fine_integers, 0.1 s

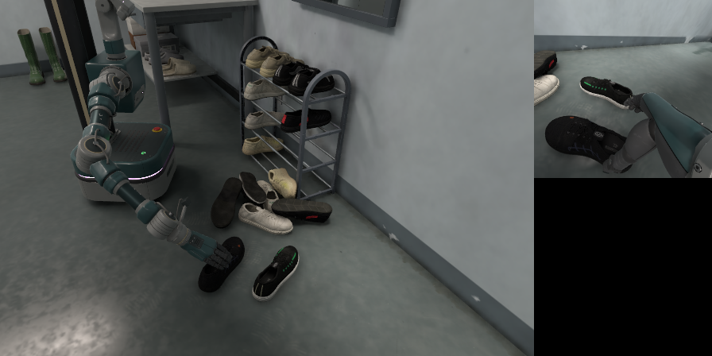R 496 -597 146, 18 39 -90, 92 -38 2, 96, tips 15 -14 122, 21 108 123, 4 109 124, -12 109 121, -28 106 101. Base. Camera 677 -1459 1057, 0 82 -57, 100 2 2
49585,-59660,14606,-23696,-15940,-5550,9600,1530,-1426,12187,2095,10810,12289,377,10852,12440,-1242,10880,12085,-2797,10647,10087,0,0,0

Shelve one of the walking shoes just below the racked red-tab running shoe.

48766,-59010,10843,-23337,-15441,-6653,9562,1519,-1419,12189,2092,10811,12288,380,10894,12429,-1242,10892,12082,-2782,10711,10090,-1,1,-1
